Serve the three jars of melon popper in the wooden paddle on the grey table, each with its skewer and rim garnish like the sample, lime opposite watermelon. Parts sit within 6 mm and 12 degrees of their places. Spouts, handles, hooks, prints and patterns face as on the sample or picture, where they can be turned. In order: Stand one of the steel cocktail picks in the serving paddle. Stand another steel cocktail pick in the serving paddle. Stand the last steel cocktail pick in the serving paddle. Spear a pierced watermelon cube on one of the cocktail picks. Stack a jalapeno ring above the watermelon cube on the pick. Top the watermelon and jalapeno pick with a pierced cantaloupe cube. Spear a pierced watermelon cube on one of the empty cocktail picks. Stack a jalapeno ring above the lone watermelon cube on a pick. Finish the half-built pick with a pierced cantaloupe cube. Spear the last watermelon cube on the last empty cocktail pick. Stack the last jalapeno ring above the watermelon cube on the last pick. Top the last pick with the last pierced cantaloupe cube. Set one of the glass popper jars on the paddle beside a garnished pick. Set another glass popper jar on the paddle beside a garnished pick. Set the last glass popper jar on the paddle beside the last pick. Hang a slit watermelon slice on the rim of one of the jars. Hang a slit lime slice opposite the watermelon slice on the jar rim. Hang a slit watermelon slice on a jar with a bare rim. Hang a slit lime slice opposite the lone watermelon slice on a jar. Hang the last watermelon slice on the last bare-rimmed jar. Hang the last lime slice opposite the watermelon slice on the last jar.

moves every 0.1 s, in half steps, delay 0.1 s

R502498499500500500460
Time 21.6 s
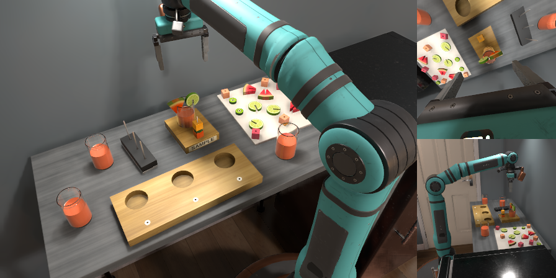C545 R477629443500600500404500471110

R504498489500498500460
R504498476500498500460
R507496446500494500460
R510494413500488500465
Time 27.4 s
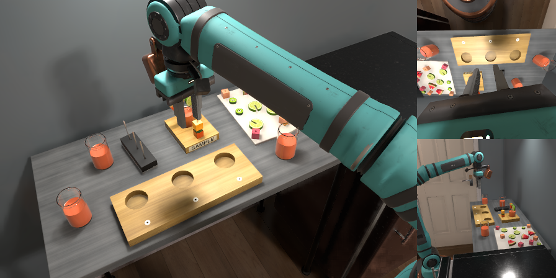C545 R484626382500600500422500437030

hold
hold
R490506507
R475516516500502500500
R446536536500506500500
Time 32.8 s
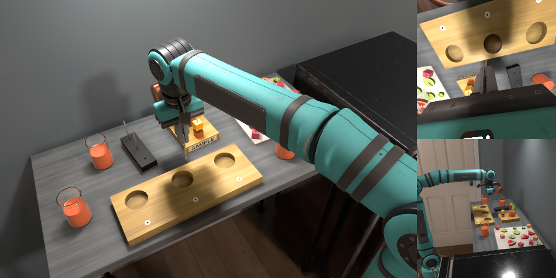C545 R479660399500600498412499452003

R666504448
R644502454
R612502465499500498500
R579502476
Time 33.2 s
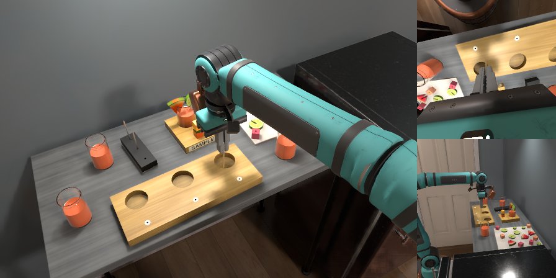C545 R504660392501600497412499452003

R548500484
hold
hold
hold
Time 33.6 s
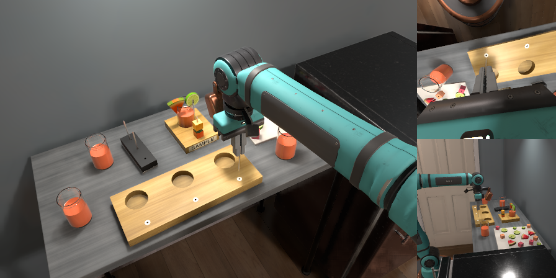C545 R511661390501600497412500452003

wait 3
R499500498
hold
hold
R502510495
R503520492
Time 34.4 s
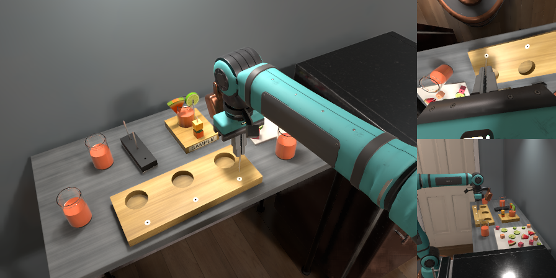C545 R511661390502600497412500452003

R505530491
R504532494
R503530496
R501526497
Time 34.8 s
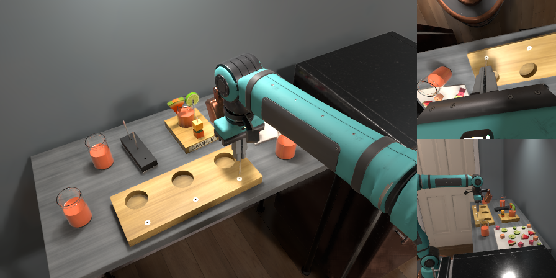C545 R512665389502600497412500452003

R501518497
hold
hold
hold
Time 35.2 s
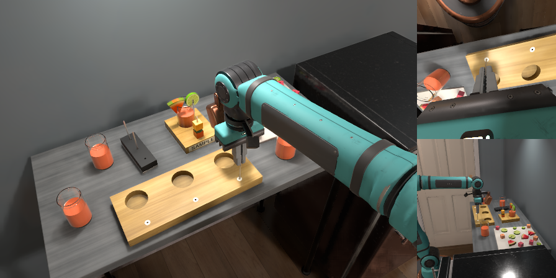C545 R512668389502600497412500452003

hold
R502506499
R502514499
R502520499
R502520499
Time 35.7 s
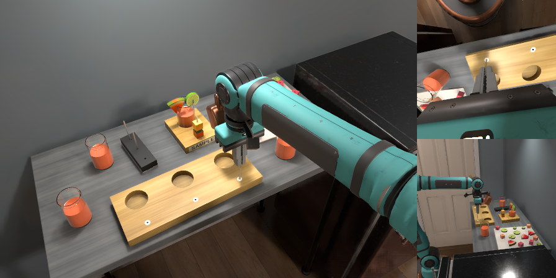C545 R512669389501600497412500452003

R501514497
hold
hold
hold
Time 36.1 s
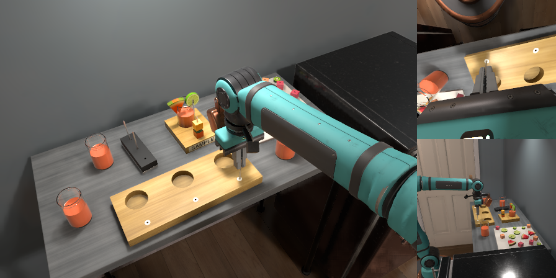C545 R512672389501600497412500452003

hold
R502498499500500500527
hold
hold
hold
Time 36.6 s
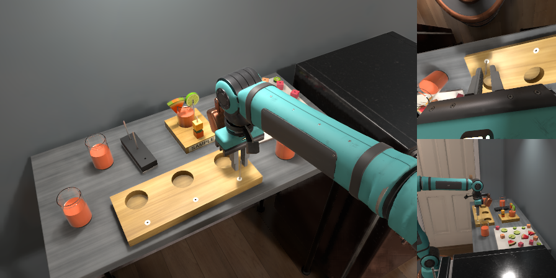C545 R512672389501600497412500452028

R501488497
R501470497
R501442497
R502414499
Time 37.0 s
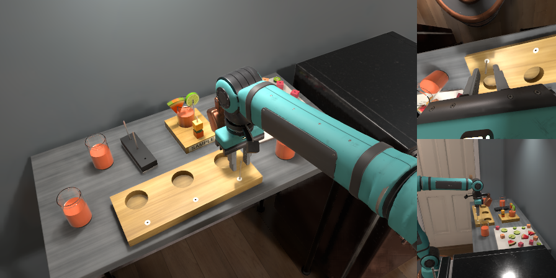C545 R512671389501600497412500452030

R498402501
R494408501
R473430508
R444456522
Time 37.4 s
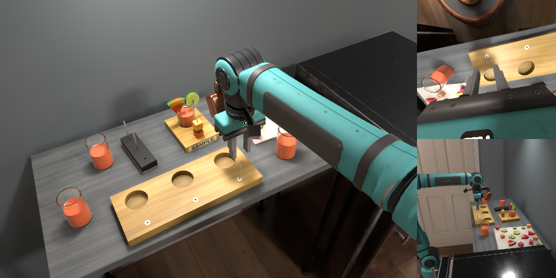C545 R512658389501600498412500452030

R405478538
R371494555501500502500
R346504562
R332510566
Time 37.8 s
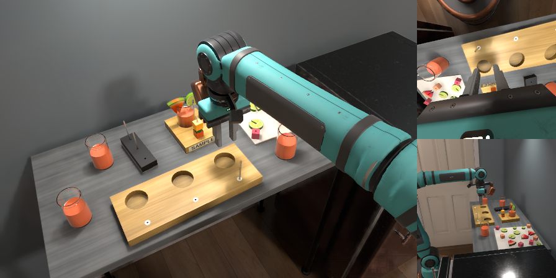C545 R501653394502600498412500452030

R327514569
R325516570503500501500
R326516572
R328516571504500503500
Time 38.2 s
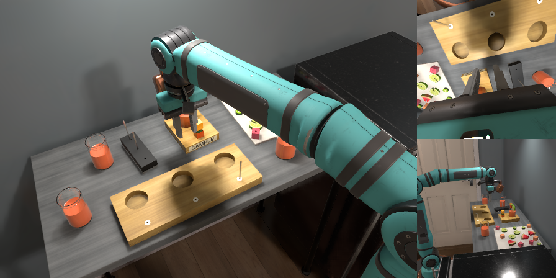C545 R475655404501600498412500452030

R339516566
R356514560
R383510547
R415506536
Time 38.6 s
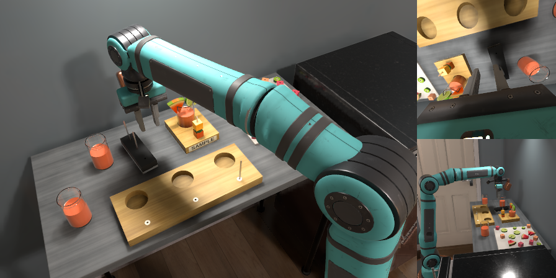C545 R450657414501600499412500452030

R444502522
hold
hold
R498498501
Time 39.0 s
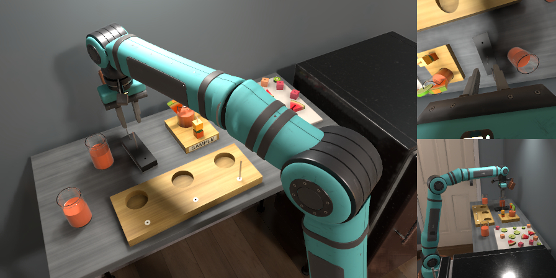C545 R439659419501600499412500452030

hold
hold
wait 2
R504496500
hold
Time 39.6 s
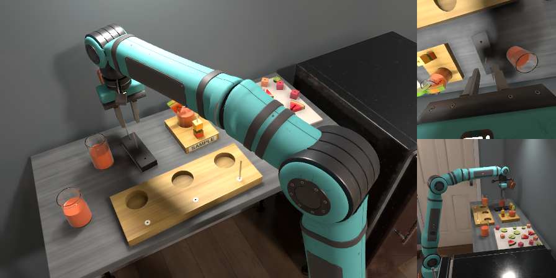C545 R438659419500600499412500452030

hold
hold
hold
R502516499
R502534499501502502500
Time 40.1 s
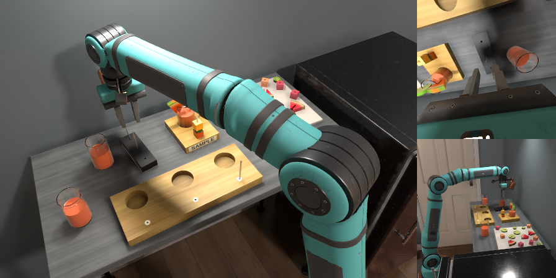C545 R438659419500600499412500452030

R502556499
R502566499
R504562498
R504550498
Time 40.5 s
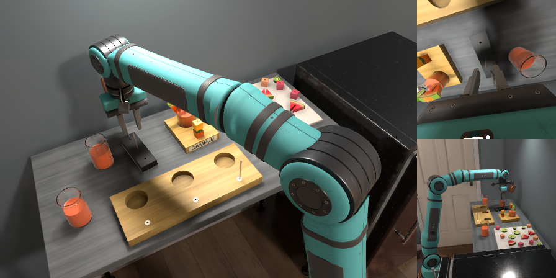C545 R438667419500600500412500453030

R504532498
hold
hold
hold
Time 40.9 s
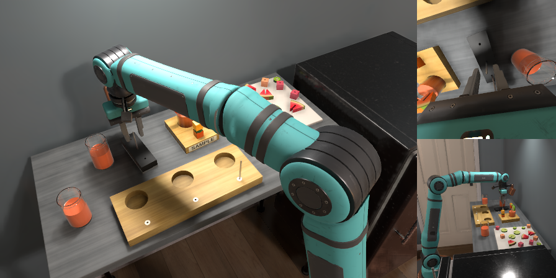C545 R438672419500600500412499453030

hold
R502496499502500499470
hold
hold
R502496499500500500500
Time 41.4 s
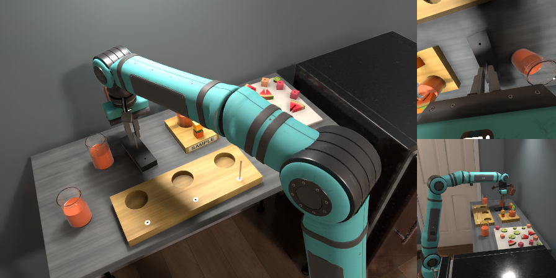C545 R438672419500600500412500453003

R502494499
R504480498
R504464498
R507446497
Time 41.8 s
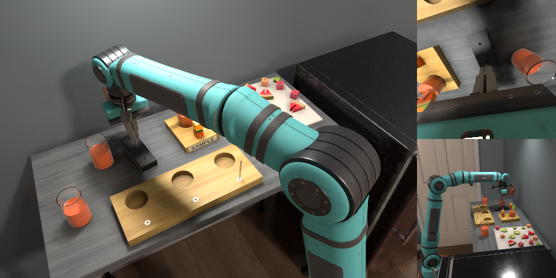C545 R438671419500600500412500453003

R515436489
R535440466
R559448439
R587464408497500499500
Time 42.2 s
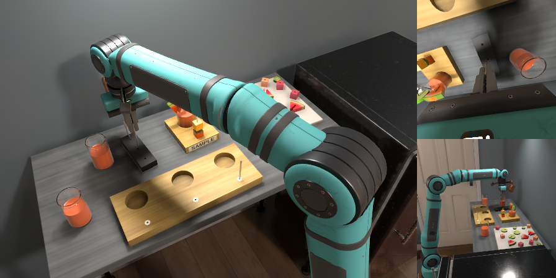C545 R441663417500600500412500453003

R608478387
R620490374496498497500
R625498367
R625502367496498497500
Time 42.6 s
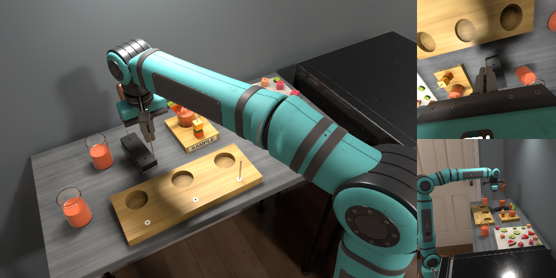C545 R456660401500600499412500452003

R622504371
R612504382
R598502398
R576502422
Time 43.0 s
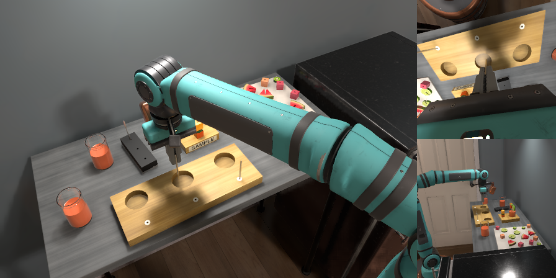C545 R474661382501600498412500452003

R553500444
R531500468499500498500
hold
hold
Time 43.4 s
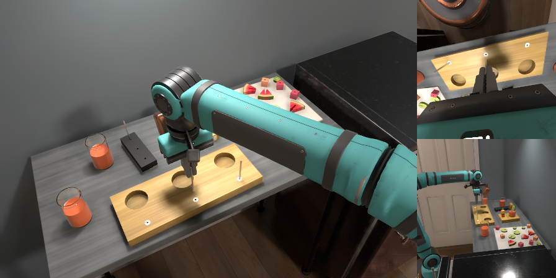C545 R482661374502600498412500452003

hold
R503498496
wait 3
R502508495498500501500
R506520493
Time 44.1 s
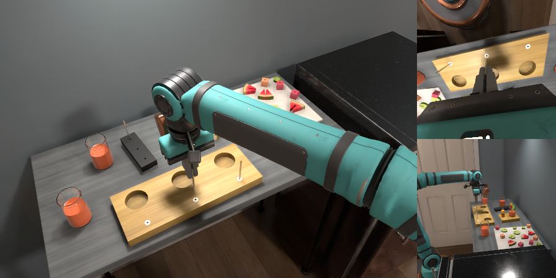C545 R482661374502600498412501452003

R505530491
R504534494
R503530496
R502526499
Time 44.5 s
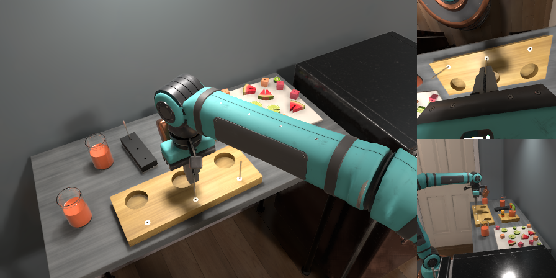C545 R483666373502600497412500452003

hold
R502508499
hold
hold
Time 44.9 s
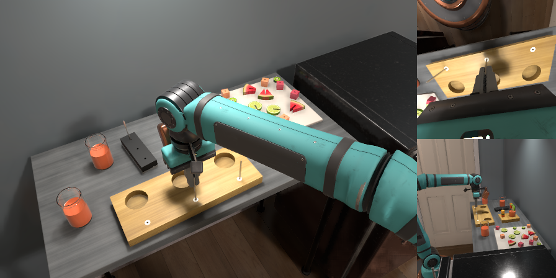C545 R483669373502600497412500452003

hold
R502506499
R502514499
R502520499
R504520498
R504514498
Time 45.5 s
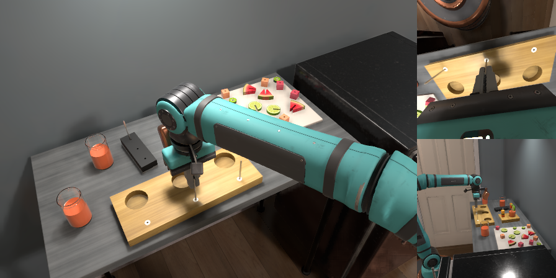C545 R483670373502600497412500452003

hold
hold
hold
hold
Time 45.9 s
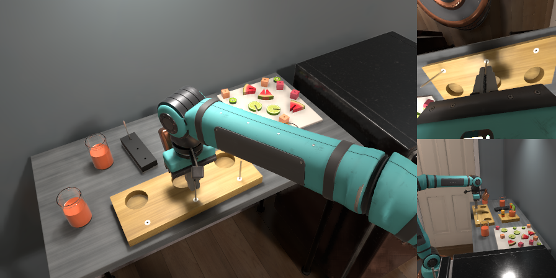C545 R483672373501600497412500452003

R502498499500502500527
hold
hold
hold
R501490497
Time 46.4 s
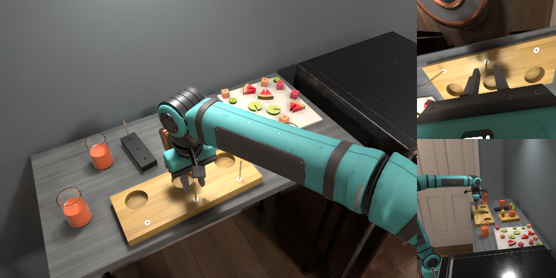C545 R483672373501600497412499453030

R502474499
R499454503500496500500
R492436511500494500500
R473432528500486500500
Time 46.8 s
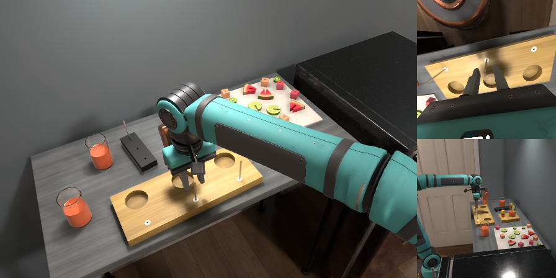C545 R483669373501600497412499452030

R452436554502480499500
R429450578502470499500
R408466604503460501500
R394480617501452502500
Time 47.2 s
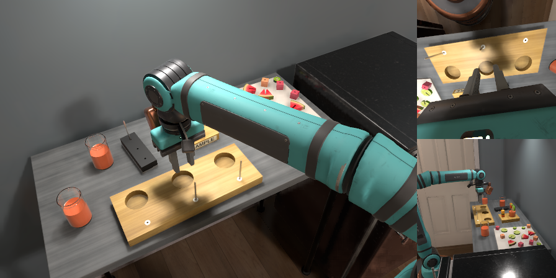C545 R476659381502600497418500443030

R386490627501444502500
R382496629503442501500
R381500632504440503500
R382502629504442503500
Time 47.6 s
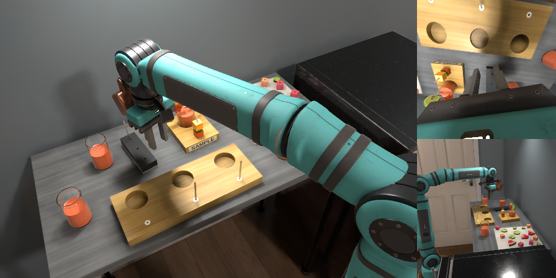C545 R458658400502600498437500422030

R386502627502444504500
R395502619502452504500
R407502606502462504500
R426500586501472502500
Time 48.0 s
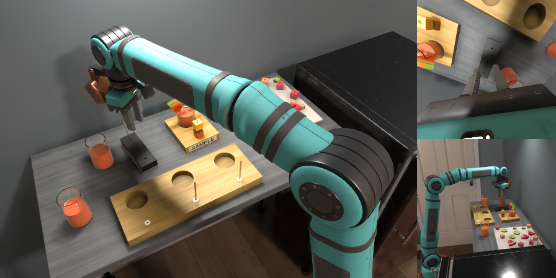C545 R441658419501600499461500408030

R445500562501482502500
R465498539
R481498520
hold
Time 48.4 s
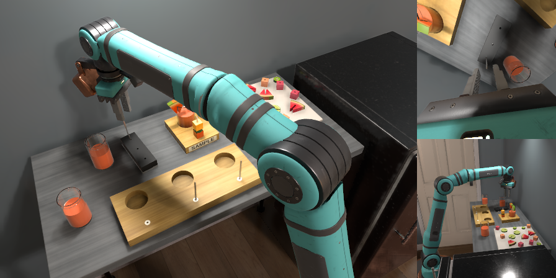C545 R432659428500600500471500404030

R499498503
hold
hold
R504516498500498500500
R503534496
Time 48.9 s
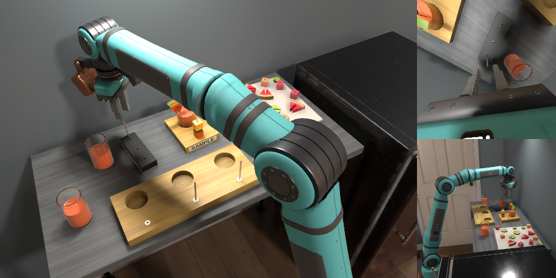C545 R431659429500600500471500404030

R503556496
R501566497
R502560499
R502550499
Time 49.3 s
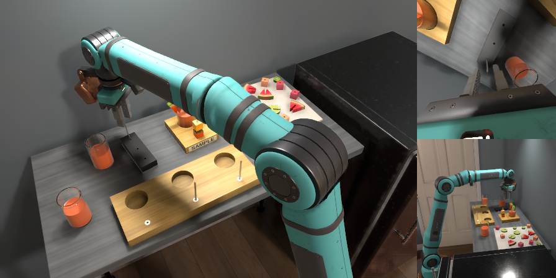C545 R431667429500600500472500404030

R504530498
hold
R504504498
hold
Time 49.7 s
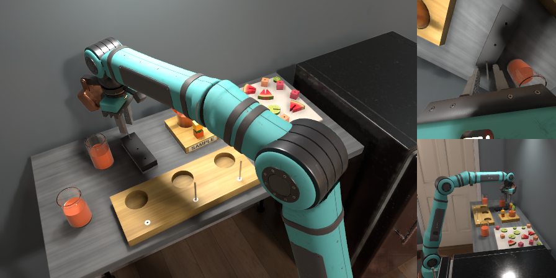C545 R431672429500600500472500404030

hold
hold
R502496499501500502470
hold
hold
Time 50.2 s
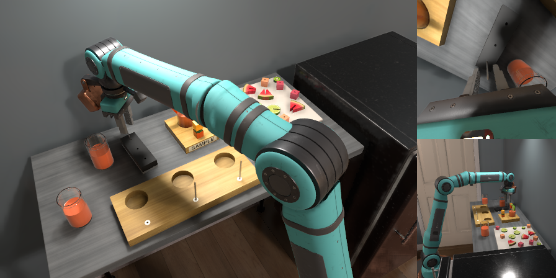C545 R431673429500600500472500404029

hold
R502494499
R502482499
R504464498
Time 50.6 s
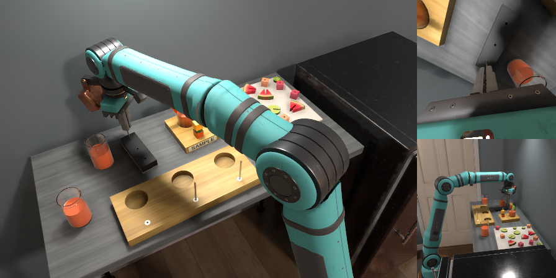C545 R431672429500600500472500404003

R505446496502500499500
R508434485502502499500
R514438456502510499500
R526450419500520500500
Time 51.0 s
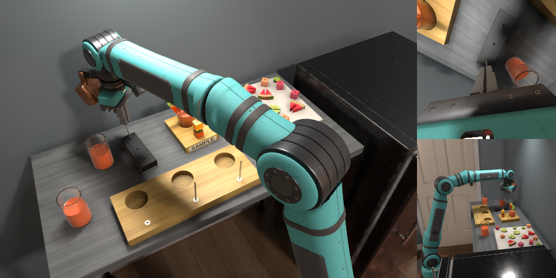C545 R432665428500600500471500404003

R536464381501532502500
R548476353501542502500
R551488336501552502500
R554496330501558502500
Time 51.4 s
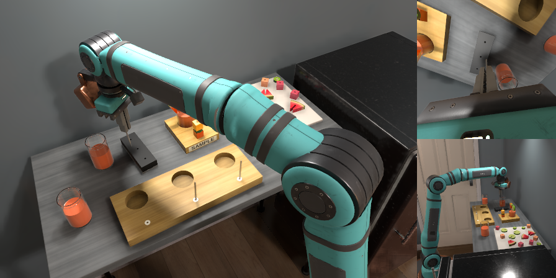C545 R437660412500600501456501410003

R555500326499562503500
R555502326499564503500
R555502328501562502500
R553504333501556502500
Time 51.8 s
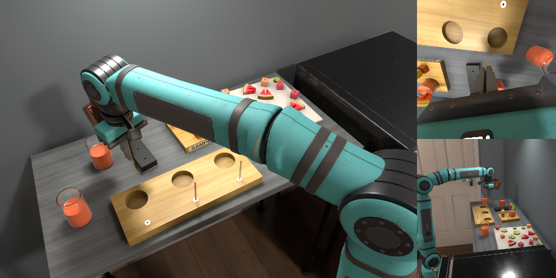C545 R445660386499600502430501428003

R550502348500546500500
R542502369500536500500
R532500400498524501500
R524500429498516501500
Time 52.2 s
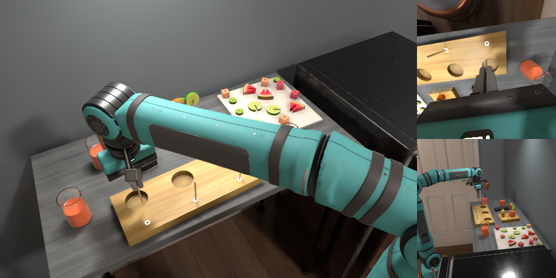C545 R452661364499600503415501447003

R515498457
hold
R505498491500502500500
hold
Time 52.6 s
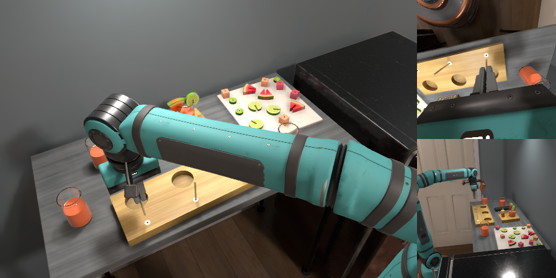C545 R454661357499600502413500452003

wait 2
R505508496
R506520493
R506530493
R505532496
